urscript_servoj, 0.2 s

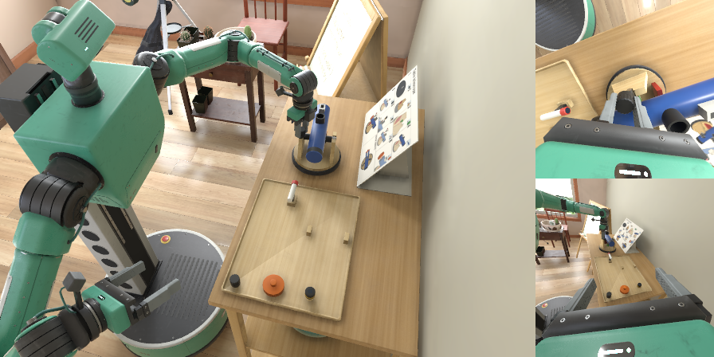R joints -12 52 54 130 -54 81 -52, 369 -372 407, 45 84 -30, 87 -34 36, 110. L joints 58 65 -60 107 78 -93 7, 536 389 142, 0 -1 -100, 51 86 -1, 29. Torso joints 639. Base. Camera 690 -663 1100, -18 63 -75, 97 23 -4
servoj([-0.2160, 0.9134, 0.9377, 2.2673, -0.9490, 1.4054, -0.9115]) # right
rq_move(0) # right
servoj([1.0132, 1.1381, -1.0533, 1.8755, 1.3626, -1.6298, 0.1307]) # left
rq_move(188) # left
set_torso([0.639])
set_base([0.000, 0.000, 0.0000])

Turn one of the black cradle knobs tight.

servoj([1.0211, 1.1410, -1.0637, 1.8781, 1.3643, -1.6234, -0.3293]) # left
rq_move(197) # left
set_base([0.000, 0.000, 0.0001])
